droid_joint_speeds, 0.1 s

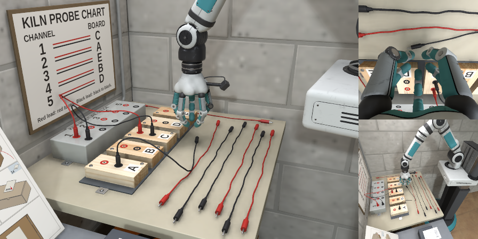R joints -3 34 116 0 31 -46, 524 23 73, -1 0 -100, 66 75 -1, 34, tips 0 -25 147, 24 -8 147, 15 20 146, -15 20 146, -24 -8 146. Torso joints 767. Base. Camera 34 858 468, 50 -78 -38, -84 -54 0

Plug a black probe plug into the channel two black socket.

[0.02, 0.08, -0.02, 0.00, -0.06, -0.02, 0.78, 0.000, 0.000, 0.000, 0.000, 0.000, 0.000, 0.000, 0.000, 0.000, 0.000, 0.000, 0.000, 0.000, 0.000, 0.000, 0.000, 0.000, 0.000, 0.00]
